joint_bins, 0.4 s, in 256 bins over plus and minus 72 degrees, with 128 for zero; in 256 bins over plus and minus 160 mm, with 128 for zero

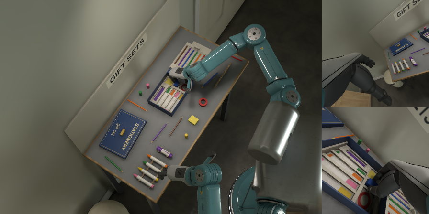R joints 127 60 -122 108 56 -62 81, 604 -345 25, 2 -1 -100, 94 -35 2, 7, tips 15 31 124, 16 62 125, 7 45 63. L joints 150 48 -85 113 98 -97 66, 471 188 326, 0 0 -100, -100 0 0, 96, tips 15 12 123, 21 -106 124, 4 -106 125. Torso joints 153. Base. Camera 350 541 1799, 15 -38 -91, -97 -23 -7

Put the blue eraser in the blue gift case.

128 128 128 128 128 128 128 16 127 118 131 126 139 131 128 128 128 128 128 128 128 128 128 128 255 128 128 128 128 128 128 128 128 128 128 128 128 128
